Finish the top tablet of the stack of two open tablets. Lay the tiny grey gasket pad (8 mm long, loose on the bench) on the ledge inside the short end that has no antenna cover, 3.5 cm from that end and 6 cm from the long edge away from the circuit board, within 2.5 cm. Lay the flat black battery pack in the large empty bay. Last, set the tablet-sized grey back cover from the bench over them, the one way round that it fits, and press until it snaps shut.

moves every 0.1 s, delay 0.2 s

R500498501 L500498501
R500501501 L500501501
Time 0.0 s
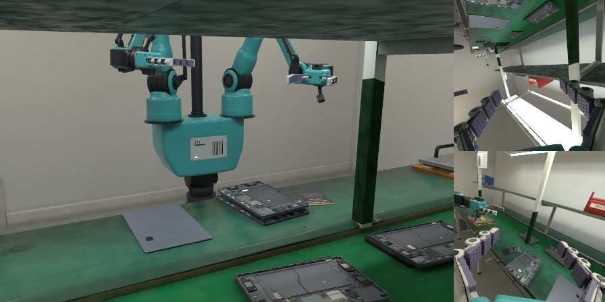C513 R465502558591507459459498409116e427433658 L563517562460507409591503460116e538445672

R500506501e500508498 L500506501e501509499
R499515501e500517499 L500515501e501518499
R499524501e499525498 L500524501e501526499
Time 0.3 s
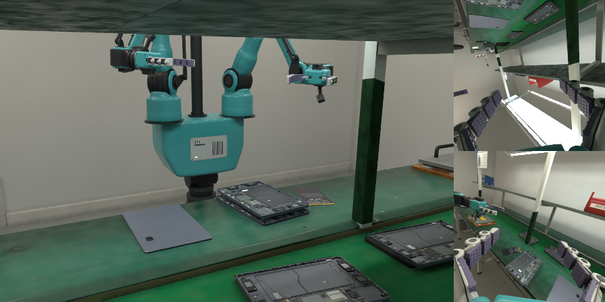C513 R465502558591507459459498409116e427433658 L563517562460507409591503460116e538445672

R499531501e498528493 L499531501e503531496
R500532501e498529492 L499532501e504531496
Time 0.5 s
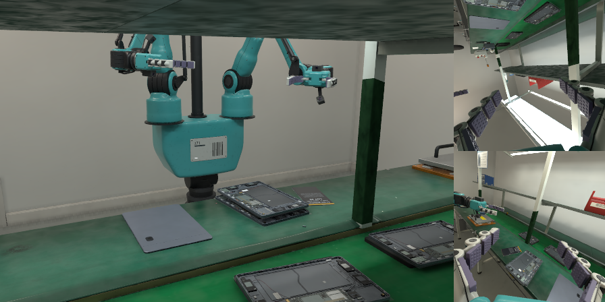C513 R465504558591507459459498409116e427435658 L563519562460507409591503460116e538447671

R500531501e498528493 L499531501e503531497
R500527501e499528498 L500527501e501529499
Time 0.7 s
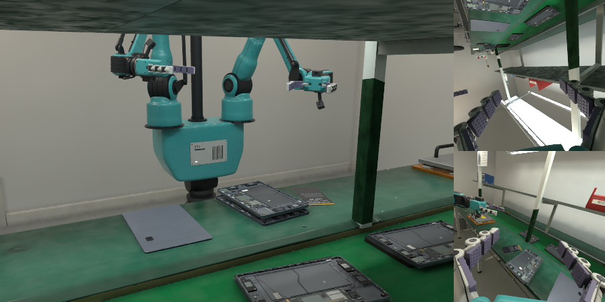C513 R465509558591507459459498409116e427440657 L563524563460507409591503460116e538452671

R499525502e500528500 L500525501e500528500
R499525501e500528500 L500525501e500528500
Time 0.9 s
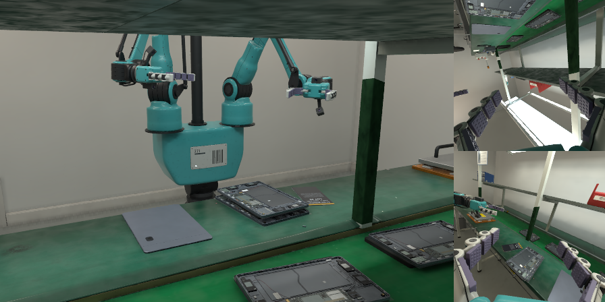C513 R465515558591507458459498409116e427445656 L563530562460507409592503460116e539457671

R499526501e500528499 L499525501e500528499
R500523501e501528502 L499523501e499527501
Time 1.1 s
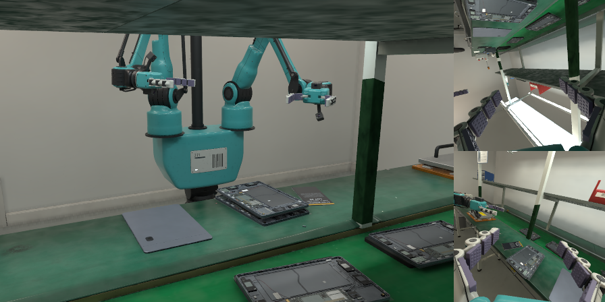C513 R465520558591507459459498409116e427449656 L563534562460507409591503460116e539461671

R500517501e502524506 L499516501e497522503
L500508501
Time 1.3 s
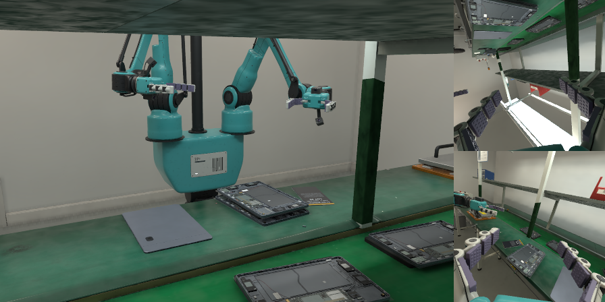C513 R465525558591507459459498409116e427456656 L563540562460507409591503460116e539468671

hold
hold
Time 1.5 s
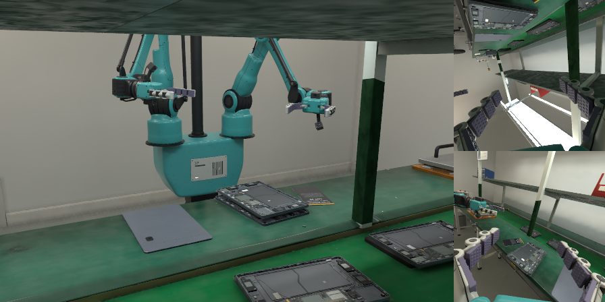C513 R465528558591507459459498409116e427458657 L563542562460507409591503460116e538470671

hold
R505503495500500501460 L500501500499501497484
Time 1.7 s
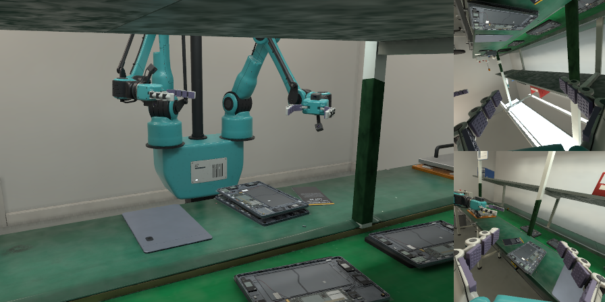C513 R465528558591507459459498409116e427460658 L563543562460507409591503460116e538471672

R512507488501499503460 L499503499499503493500
R524515476502499505460 L499506498498506488500
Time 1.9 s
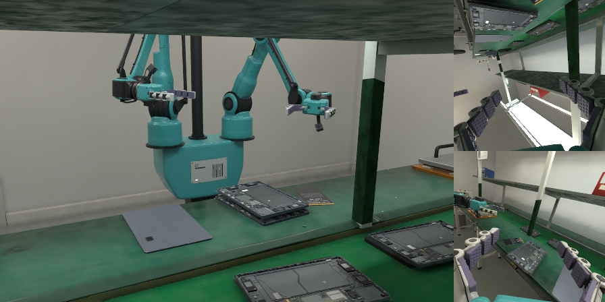C513 R465528558591507459459498409116e427460658 L563543562460507409591503460116e538471672

R533521467503499507460 L500508496498508483500
R540526460504499508460 L500509495497510480500
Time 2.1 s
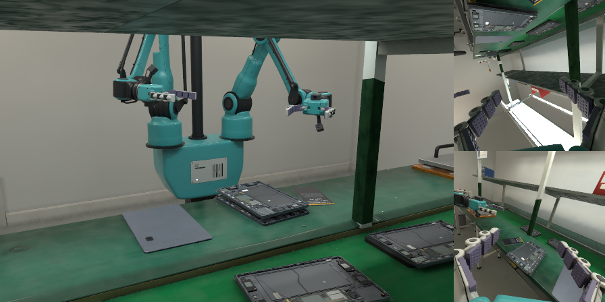C513 R466529557591508459459497409112e427460657 L563544562459508409591501459111e538471671

R543528457504499510460 L500510495497511478500
R545529455504498510460 L499511495496511477500
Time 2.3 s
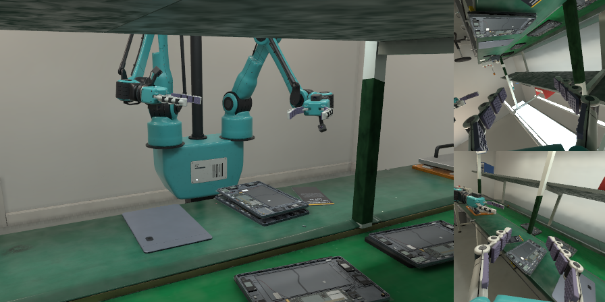C513 R471533552591511460460498409075e426460652 L563545562456510411589493455100e539472671

R545529454504498510472 L499511495496511477500
R545529454504498510500 L499511495496511477500
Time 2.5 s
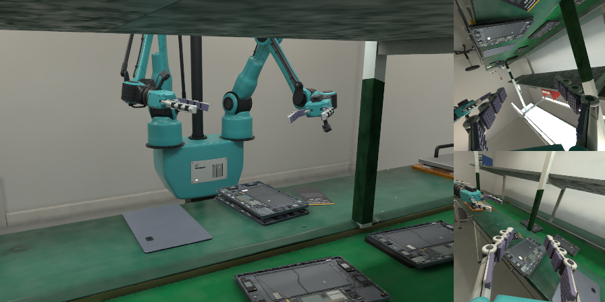C513 R480539543590518461461498408045e427462641 L563547560451516414583478449100e540473669

R545529454504499511500 L499511495497511477500
R546529455504499511500 L500511495497511477500
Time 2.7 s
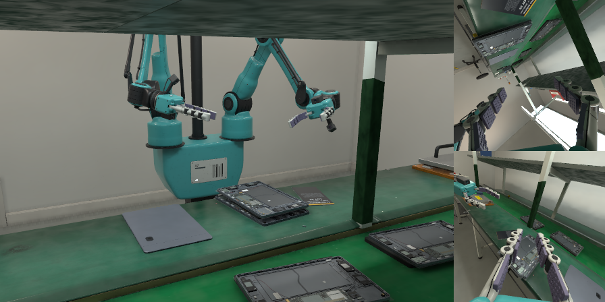C513 R486542537590523463462498408030e428463637 L563549560449519416578469446100e541473669

R546529455504499510500 L500511494497511477500
R546529454504499510500 L500511494497511478500
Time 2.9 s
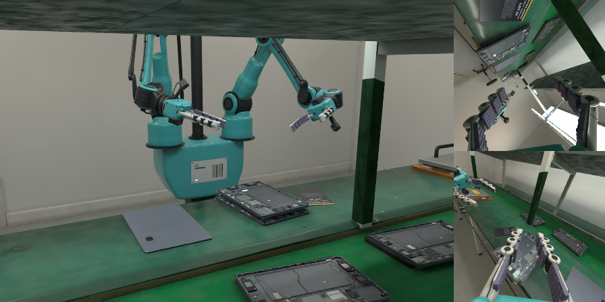C513 R495549528588530464463498407030e432467627 L563552558446526420568456441100e541474667

R545529454504499510500 L500511494496511478500
R545529454504499510500 L500511495496511477500
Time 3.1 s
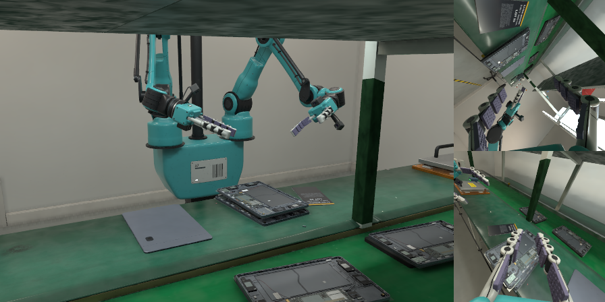C513 R503554520587536466465498407030e435470620 L563554557445532423557447438100e541475667

R545529454504499510500 L500511495496511477500
R545529454504499510500 L500511495497511477500
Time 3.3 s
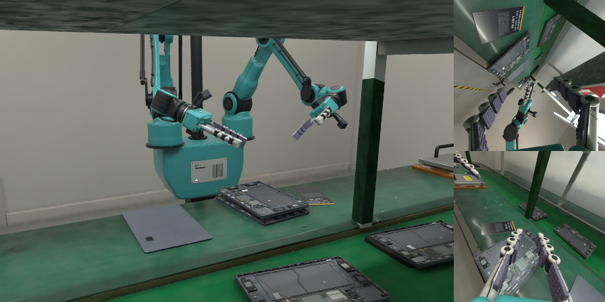C513 R509557515586540467465498406030e437472616 L563555556445536425549441436100e541475666

R545529454504499510500 L500511495497511477500
R545529454504499510500 L500511495497510477500
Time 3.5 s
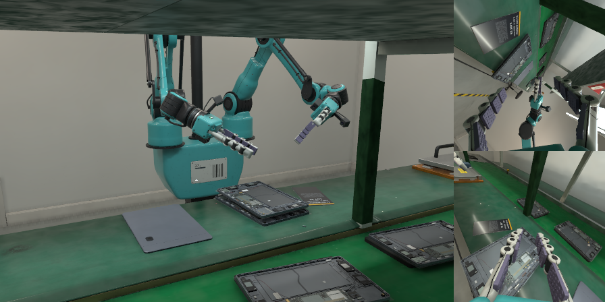C513 R516562507584546469466498406030e441477610 L563557555445541427537434435100e541475666

R545528454504499510500 L500510495496510477500
R545528454504499510500 L500510494496511477500
